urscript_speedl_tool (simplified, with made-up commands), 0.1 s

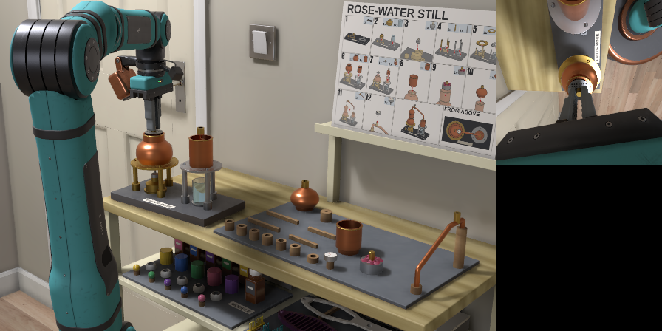R -225 411 1660, 0 100 0, -46 0 -89, 9. Camera 598, 0 29 96, 100 0 0

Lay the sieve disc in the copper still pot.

speedl(in_tool([0.000, 0.000, 0.021, 0.00, 0.00, 0.00]), a=5)
rq_move(255)
